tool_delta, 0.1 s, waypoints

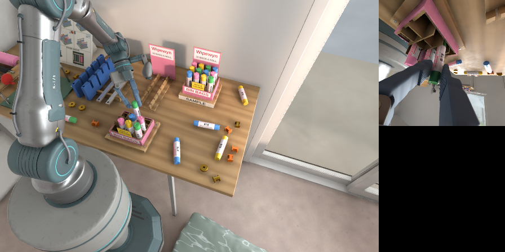R -196 697 620, 34 67 -66, 90 -3 43, 22. Base. Camera 827, 2 80 59, 100 -2 0

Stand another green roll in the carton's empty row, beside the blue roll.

R519499524500507500498 B501500500
